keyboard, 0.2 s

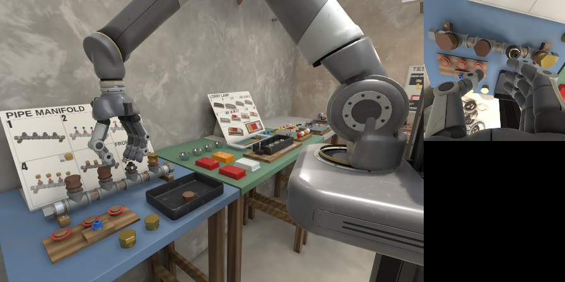R -254 206 577, 1 100 0, 57 0 82, 45, tips 0 -35 175, 30 34 178, 0 33 178, -30 33 178. Base. Camera 1199, 0 27 96, 100 1 0

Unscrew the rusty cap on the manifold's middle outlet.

> a28 r8 w1 e23
